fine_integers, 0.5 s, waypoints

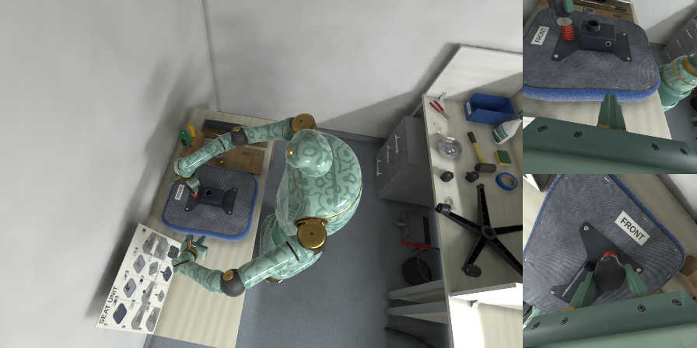R 574 -102 169, 0 1 -100, 69 -73 0, 51. L 492 160 150, -24 -70 -67, -95 33 0, 0. Base. Camera 263 524 1517, -3 -47 -88, -100 -2 4
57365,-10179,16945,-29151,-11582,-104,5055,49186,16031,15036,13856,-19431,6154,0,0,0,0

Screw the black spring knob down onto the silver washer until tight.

57420,-10227,15715,-29154,-11591,-128,4086,49189,16042,15032,13856,-19431,6153,1,1,3,-1
